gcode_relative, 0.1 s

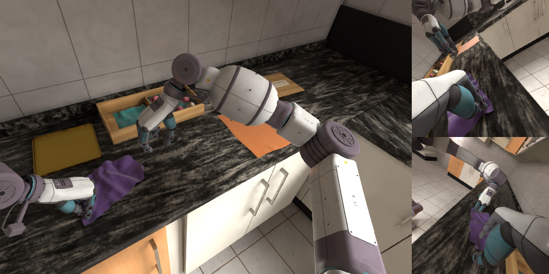R 724 -145 130, -1 1 -100, -7 100 1, 22, tips 21 29 153, 22 87 154, 9 54 93. L 658 101 18, 1 0 -100, -22 98 0, 0, tips 17 -62 149, 32 -54 152, 8 -56 79. Base. Camera 226 -8 662, 61 -38 -70, -47 -88 7

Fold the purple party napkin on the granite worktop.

T1 G91 G1 X0.0 Y0.0 Z0.0 A0.0 B0.0 C0.0 S21.9
T2 G91 G1 X-0.7 Y1.5 Z0.0 A0.0 B-0.1 C0.5 S0.0
